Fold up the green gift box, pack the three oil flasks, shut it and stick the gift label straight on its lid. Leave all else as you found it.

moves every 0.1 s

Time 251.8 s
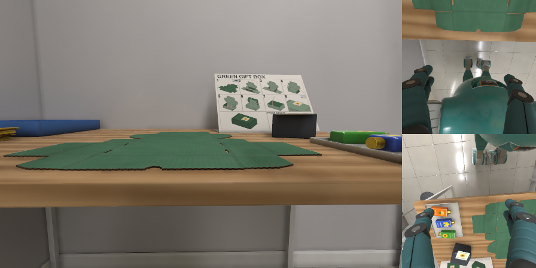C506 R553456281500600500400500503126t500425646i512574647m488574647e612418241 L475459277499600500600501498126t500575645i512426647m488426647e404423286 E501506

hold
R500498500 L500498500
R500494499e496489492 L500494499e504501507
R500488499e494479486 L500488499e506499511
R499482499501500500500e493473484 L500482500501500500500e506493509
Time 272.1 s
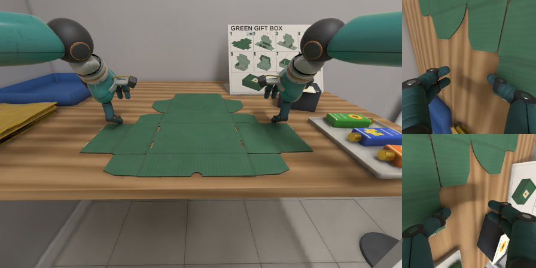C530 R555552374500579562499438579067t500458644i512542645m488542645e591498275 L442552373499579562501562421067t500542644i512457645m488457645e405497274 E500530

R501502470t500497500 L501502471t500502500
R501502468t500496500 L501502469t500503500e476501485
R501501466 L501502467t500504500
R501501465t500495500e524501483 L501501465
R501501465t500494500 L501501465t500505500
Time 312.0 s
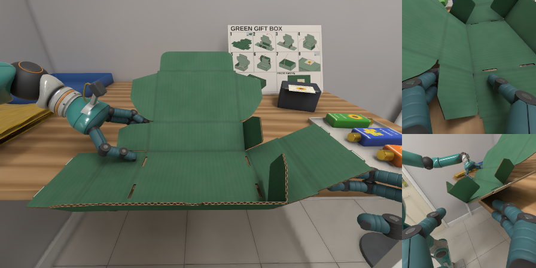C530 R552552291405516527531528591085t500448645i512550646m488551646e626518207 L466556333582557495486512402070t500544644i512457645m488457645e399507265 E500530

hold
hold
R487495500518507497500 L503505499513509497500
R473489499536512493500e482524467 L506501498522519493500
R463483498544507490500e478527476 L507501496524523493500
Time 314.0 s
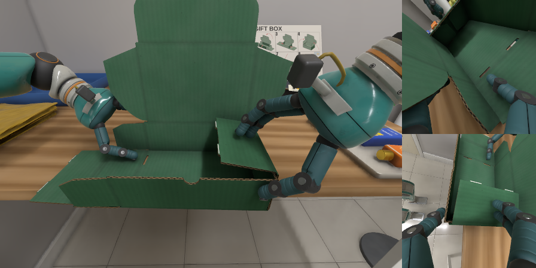C530 R520542301448582523490468594086t500449646i512550647m488554646e620495253 L470552330580556480446556437067t500541643i512456645m488457645e406506270 E500530

R487511504487505467500t500507500i500496500m500491501
R490511504484504471500t500512499i500492500m500488501 Lt500511501i500503500
R494512503482503476500t500510500i500494500
R498513503481504480500t500507500m500491501 Lt500512501
R501511501482502484500t500504500i500501500m500495501
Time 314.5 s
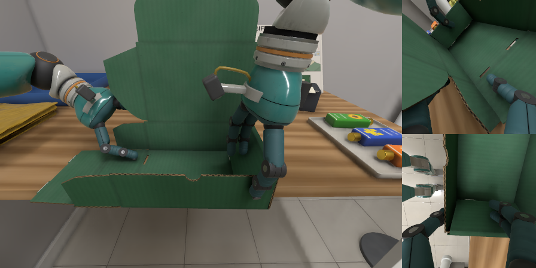C530 R517547303492600499489500599073t500455646i512544647m488547647e594491276 L470552330581556480446556437067t500541644i512457645m488457645e406506270 E500530

R504508496483495487500m500496500 Lt500512501
R508505493486486491500i500501500 Lt500513500
R512503492492475495500t500496500i500503500m500502500
R514502494497469498500t500495500m500501500
R514502499499469499500t500492500i500505500m500502500
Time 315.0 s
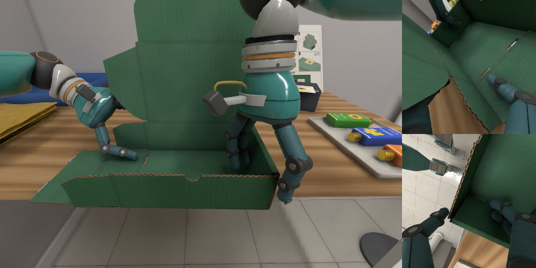C530 R523548300508599485453517587079t500453646i512547647m488551646e587488280 L470551330581556480446556437068t500542644i512457645m488457645e406506270 E500530

R511502502499475499500
R507501502499485500500 Lt500513500
R503501501499493500500
Rm500499501 Li500502501
hold
Rm500498501
R501501501 Lt500513501
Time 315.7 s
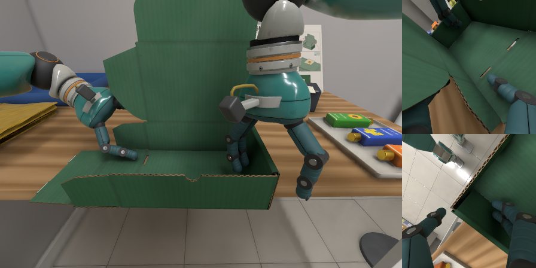C530 R525548300511598486437518575086t500448646i512550647m488552647e588487280 L470551330581555480446556437068t500542644i512458646m488457645e406506270 E500530

R502502504500495500500t500508498i500494499m500499500
R505503509500482500500t500506498i500498499m500498500 L500508498i500501500
R507503514500472500500t500511500i500492500m500491500 Li500501499
R506504516500469500500t500516500i500488500m500484500 Lt500514500
R505505517501470501500t500509500i500492500m500489500e499493502
